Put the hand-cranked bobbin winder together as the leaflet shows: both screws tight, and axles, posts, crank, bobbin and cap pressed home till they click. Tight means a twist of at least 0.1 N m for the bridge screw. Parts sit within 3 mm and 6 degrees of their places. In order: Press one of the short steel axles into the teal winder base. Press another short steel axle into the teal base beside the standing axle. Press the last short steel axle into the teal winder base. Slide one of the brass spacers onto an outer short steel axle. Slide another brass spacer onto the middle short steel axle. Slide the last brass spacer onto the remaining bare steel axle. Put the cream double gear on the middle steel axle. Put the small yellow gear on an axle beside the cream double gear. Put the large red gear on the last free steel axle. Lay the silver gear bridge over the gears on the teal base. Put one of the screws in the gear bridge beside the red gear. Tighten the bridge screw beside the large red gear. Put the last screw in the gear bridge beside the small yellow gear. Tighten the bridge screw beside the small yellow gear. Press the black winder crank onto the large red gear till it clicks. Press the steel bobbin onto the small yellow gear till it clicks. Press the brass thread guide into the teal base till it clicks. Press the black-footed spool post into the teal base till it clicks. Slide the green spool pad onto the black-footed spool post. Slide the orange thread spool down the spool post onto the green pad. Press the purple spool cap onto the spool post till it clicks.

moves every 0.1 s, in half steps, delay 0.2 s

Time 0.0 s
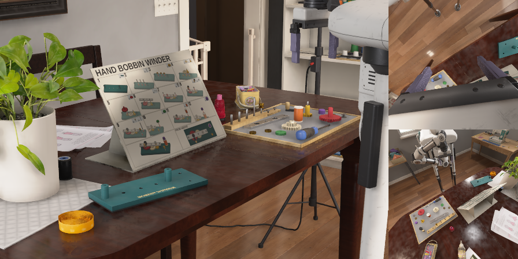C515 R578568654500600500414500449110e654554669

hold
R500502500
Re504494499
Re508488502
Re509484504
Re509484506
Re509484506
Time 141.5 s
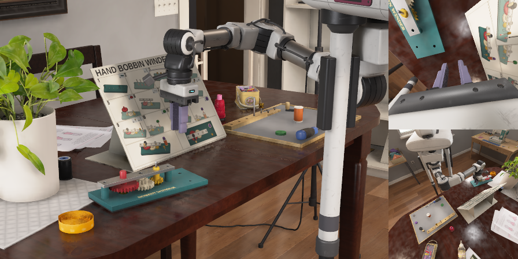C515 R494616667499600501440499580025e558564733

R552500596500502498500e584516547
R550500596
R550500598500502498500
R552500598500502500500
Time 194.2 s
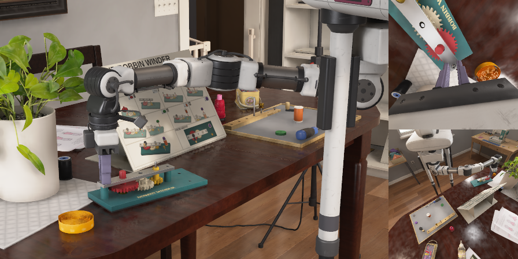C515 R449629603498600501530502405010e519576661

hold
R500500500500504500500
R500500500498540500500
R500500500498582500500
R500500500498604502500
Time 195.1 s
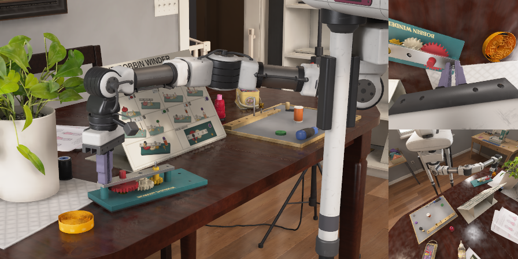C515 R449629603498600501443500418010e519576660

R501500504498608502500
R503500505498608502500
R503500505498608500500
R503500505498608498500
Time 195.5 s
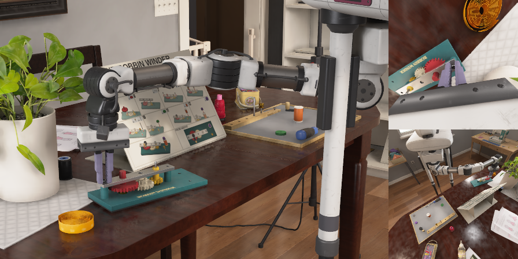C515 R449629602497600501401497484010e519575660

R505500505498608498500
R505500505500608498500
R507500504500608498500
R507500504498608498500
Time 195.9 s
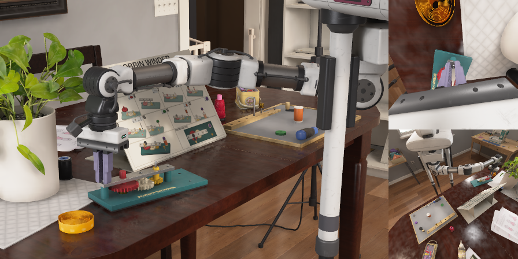C515 R448629603498600501420498560010e519575660

R507500504498602498500
R508500502500566498500
R508500502500526498500
hold
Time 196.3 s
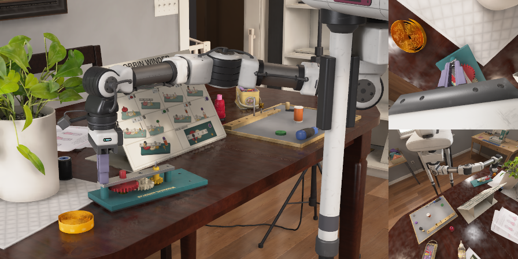C515 R448629603497600501476499597010e519574660

hold
R502498500500500500500
hold
hold
hold
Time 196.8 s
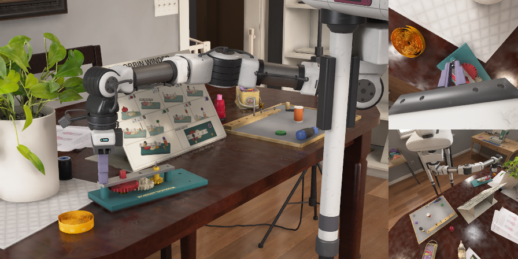C515 R448629603497600500479499598010e519574660

R500500500500500500500
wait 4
R500500500500500500510
R500500500500500500508
hold
hold
hold
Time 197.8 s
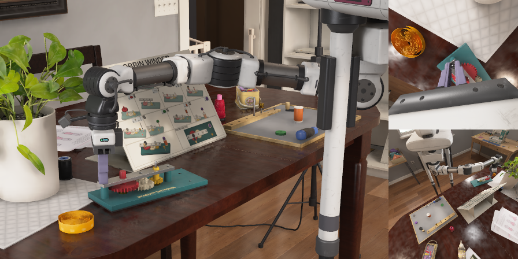C515 R448629603497600500479499598020e519574660

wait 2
R498502500500498498500
R498502500503472496500
R498502500503430496500
R500502500502402498500
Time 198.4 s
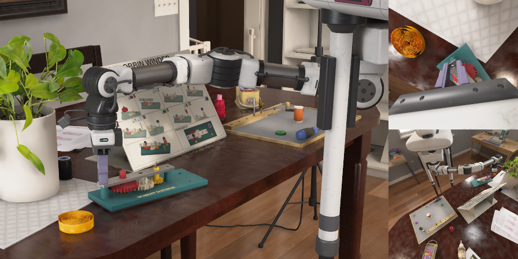C515 R448629603498600501471499596018e519574659

R500500502502394500500
R500500502502392500500
R500502500502392498500
R500502500504392499500
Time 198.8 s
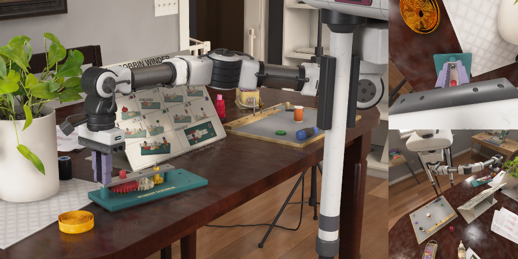C515 R448629603498600501413498549018e519575658

R500500500504392501500
R500500502502392500500
R500502502502394498500
R500502500502394498500
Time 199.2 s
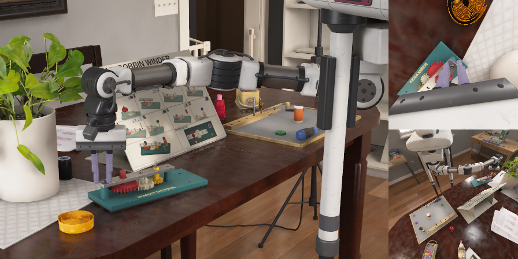C515 R448629603498600501404498472018e519576659

R500502500502392498500
R498500502502392498500
R498500502502392500500
R500502500502392500500
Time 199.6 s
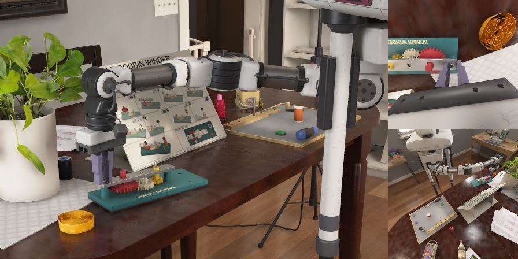C515 R448629603498600501454500411018e519576658

R500502500502392498500
R500502498502416498500
R500500498502458500500
hold
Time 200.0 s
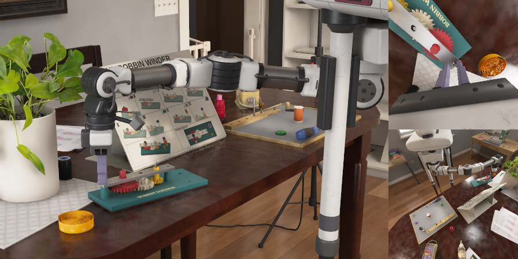C515 R448630603498600501525501403018e519577658

hold
R500502502500502500482
hold
R500502500500500500500
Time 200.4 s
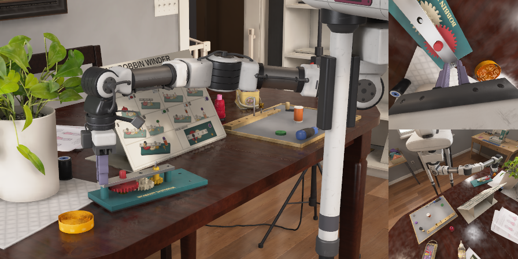C515 R448629603498600501530502405018e519576659

hold
hold
hold
hold
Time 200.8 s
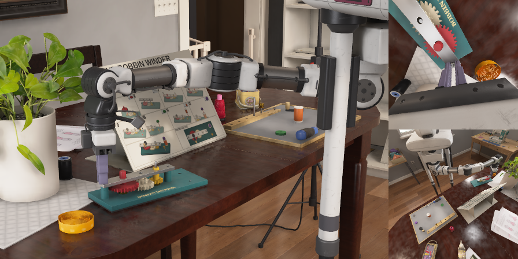C515 R448629603498600501530502405010e519577659

hold
R500500500500524500500
R500500500498566500500
R500502500498596502500
R500502500498606502500
R500500500498608502500
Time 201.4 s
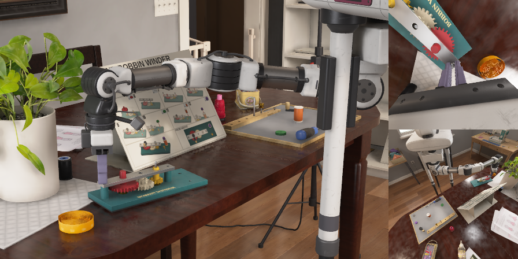C515 R448629603498600501498501400010e519576659

R498500498496608501500
R498500498496608501500
R499500496496608501500
R497500495497608504500
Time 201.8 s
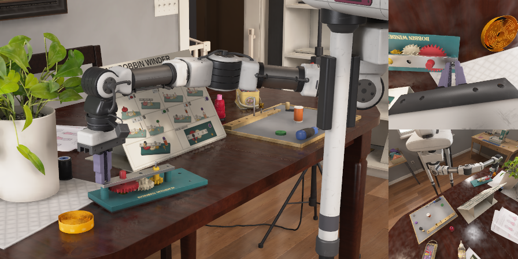C515 R448630603499600502427500432010e519576659

R497500495497608504500
R495500495495608503500
R493500495495608503500
R493500495497608504500
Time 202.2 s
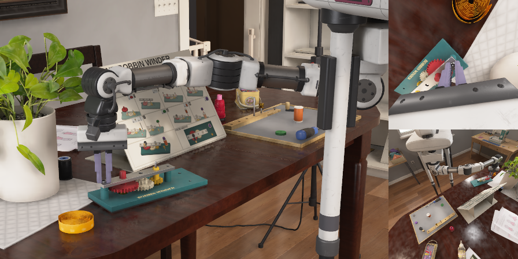C515 R449630604499600502400499506010e519575659

R493500495497608504500
R493500496497608505500
R492500498497608505500
R490500498497584504500
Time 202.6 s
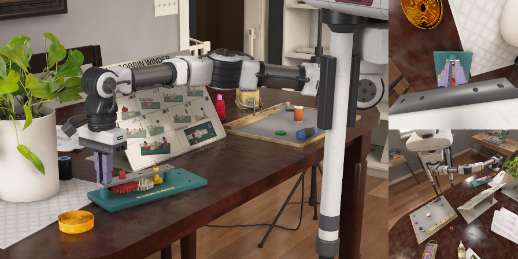C515 R449630603500600502435498576010e519575658

R490500498497542504500
hold
hold
R498502500500500500500
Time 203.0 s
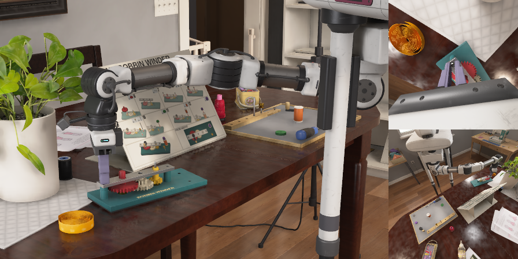C515 R449630603500600501478498597010e519574658

hold
hold
hold
R500500500500500500500
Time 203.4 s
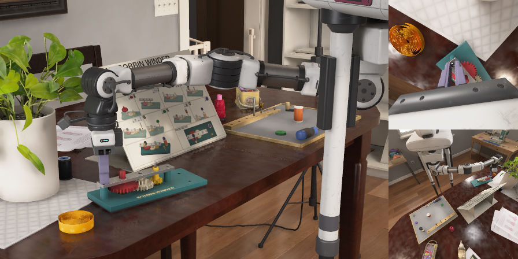C515 R449629603500600502478498598010e519574658

hold
hold
hold
R500500500500500500510
R500500500500500500508
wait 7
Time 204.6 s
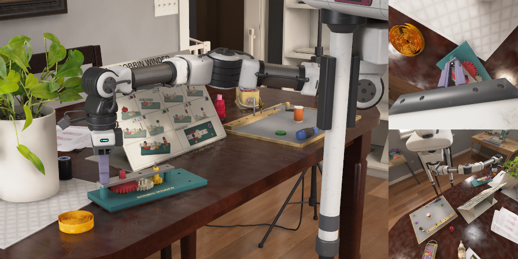C515 R449629603500600501479499598017e519574658

hold
R502502502500498502500
R502502502500470502500
R502500500502428500500
R500500500502402500500
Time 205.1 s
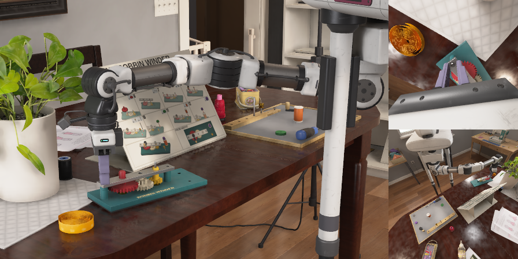C515 R449629603499600501475498597017e519574660

R500502498502394500500
R500500500502392498500
R500500502502392498500
R500502502502392498500
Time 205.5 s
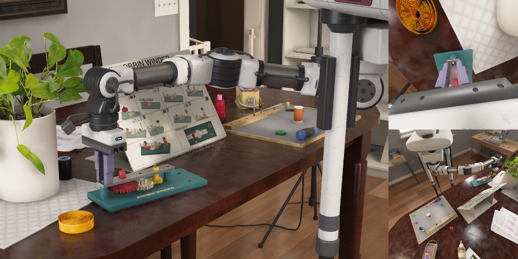C515 R449629603498600501418497557018e519575660

R500502500502392498500
R500500500502394498500
R500500502502394498500
R500500502502392500500
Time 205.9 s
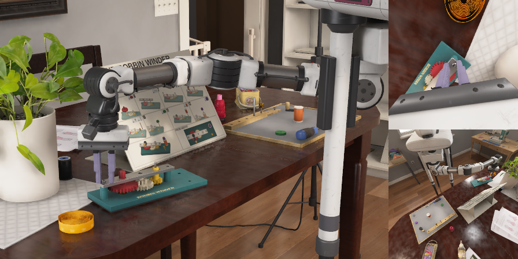C515 R449629603498600501402499480018e519575660

R500500500502392500500
R500502500502392498500
R500502500502392498500
R500502500502394498500
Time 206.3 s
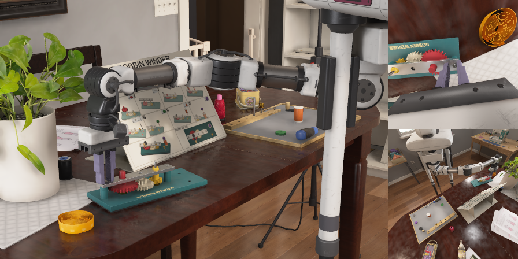C515 R449629603498600501446500416018e519576661

R498502500502394498500
R498500500502420500500
R500500500500464500500
R500500500500492500500
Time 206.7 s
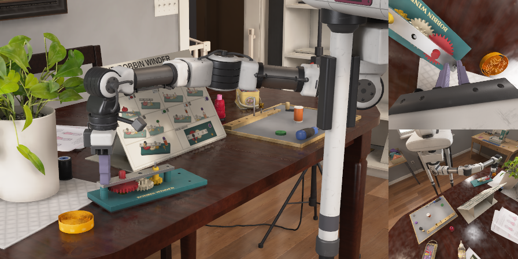C515 R449630603498600501521502402018e519576660

R500502500500500500482
hold
hold
hold
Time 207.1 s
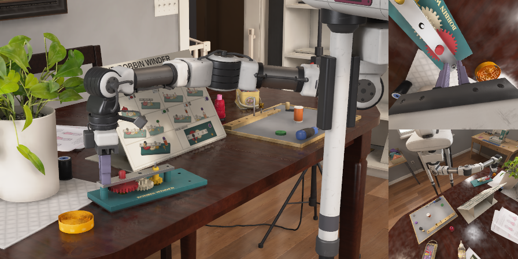C515 R449629603498600501529502404018e519576661

hold
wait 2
R500500500500528500500
R500500500500570500500
R500502502498598502500
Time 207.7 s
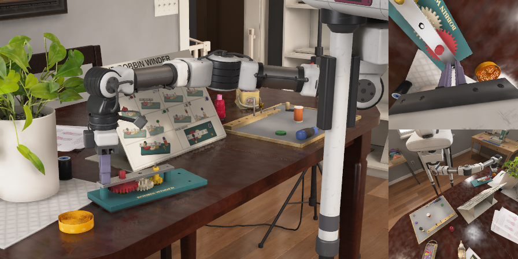C515 R449629603498600501527502404010e519576660

R500502502498606502500
R500502502498608502500
R500500500500486500500
hold
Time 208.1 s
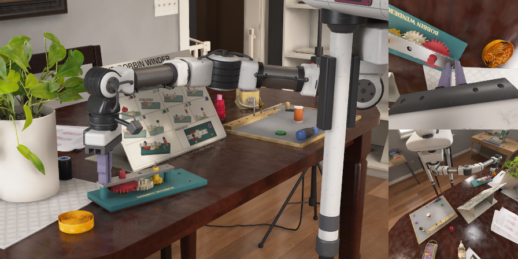C515 R449629603498600501457500410010e519576660

hold
hold
hold
R500500502500500500510
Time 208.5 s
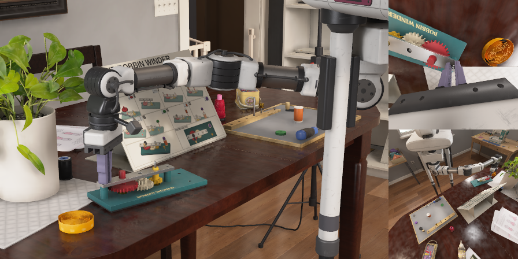C515 R449629603498600501472500404010e519576661

R500500502500500500508
hold
hold
hold
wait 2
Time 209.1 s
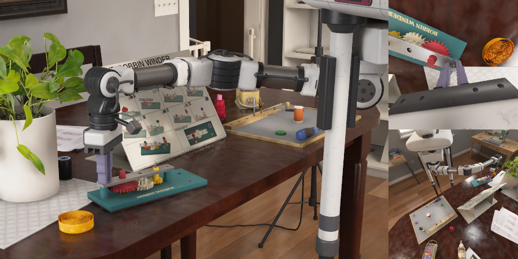C515 R449629603498600501472500404018e519576661

hold
R500502502500496500500
R500502502502472500500
R500502502502442500500
R500502500502424500500
R500502500502424500500
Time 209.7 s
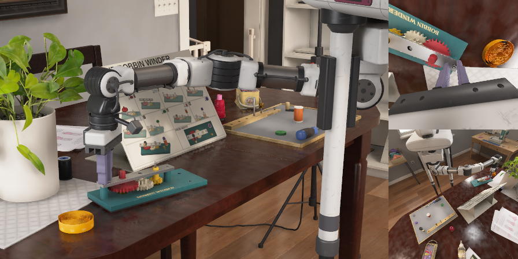C515 R449629603497600501486501401018e519576661

R500502500502450500500
hold
hold
R498502500500500500482
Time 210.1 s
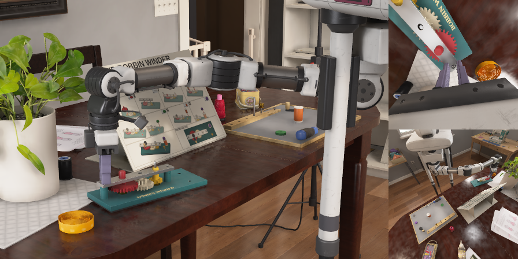C515 R449629603497600501530502405018e519576661

hold
hold
hold
hold
hold
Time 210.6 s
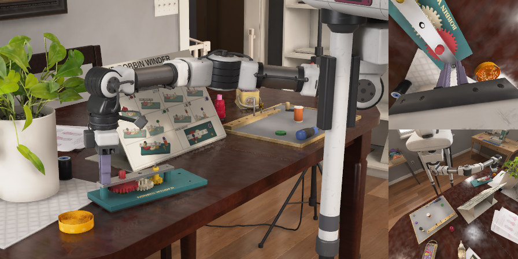C515 R449629603497600501530502405010e519576661

R500502500500506500500
R500502500500540500500
R500502500498578500500
R500502502498576500500
